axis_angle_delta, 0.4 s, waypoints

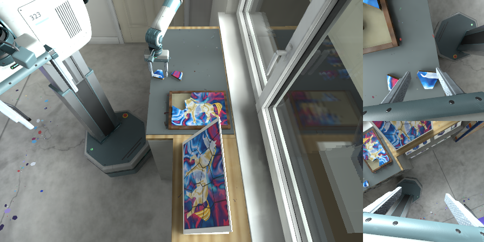R 457 -251 561, 0 0 -100, 0 -100 0, 128. L 297 320 64, 0 0 -100, -85 -53 0, 75. Base. Camera 905 -302 1004, -29 40 -87, 81 58 0

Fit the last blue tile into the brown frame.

right position: 0.1 0.0 0.0; rotation: -0.92 -0.39 -0.01 0.1
left position: -3.4 2.1 -1.9; rotation: 0.00 0.00 1.00 17.2
base: 0.0 0.0 0.0
